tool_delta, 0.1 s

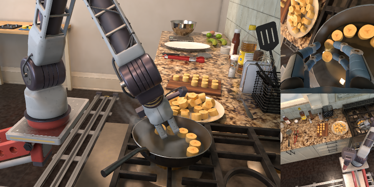R 90 394 676, 33 80 50, 34 40 -85, 32, tips 18 -24 147, 18 24 147, -18 22 146, -18 -23 146. Base. Camera 1398, 1 40 92, 100 -3 0

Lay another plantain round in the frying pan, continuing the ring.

R500500500500500500507t500497500i500504500m500503500r500497499 B500500500
